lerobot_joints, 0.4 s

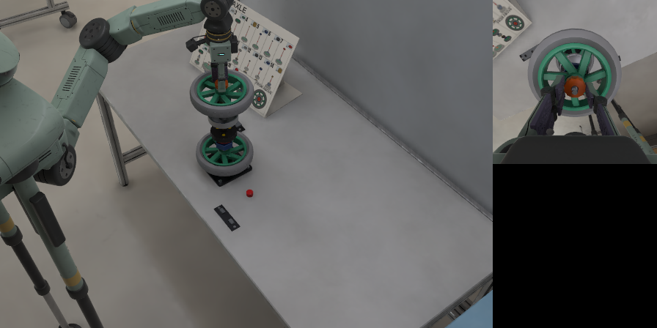R joints -23 110 67 84 70 114 155, 687 -192 354, -1 0 -100, -71 -71 0, 35. Torso joints 607. Base. Camera -209 -959 1334, 53 40 -75, 60 -80 0
{"j1.pos": -23.0, "j2.pos": 110.1, "j3.pos": 66.5, "j4.pos": 84.3, "j5.pos": 70.1, "j6.pos": 114.3, "j7.pos": 155.0, "grip.pos": 30, "t1.pos": 607.5, "forward.pos": 0.0, "left.pos": 0.0, "turn_left.pos": 0.0}

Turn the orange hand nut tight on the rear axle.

{"j1.pos": -23.3, "j2.pos": 109.9, "j3.pos": 66.1, "j4.pos": 84.9, "j5.pos": 70.4, "j6.pos": 113.9, "j7.pos": 155.9, "grip.pos": 40, "t1.pos": 607.5, "forward.pos": 0.0, "left.pos": -0.2, "turn_left.pos": 0.0}
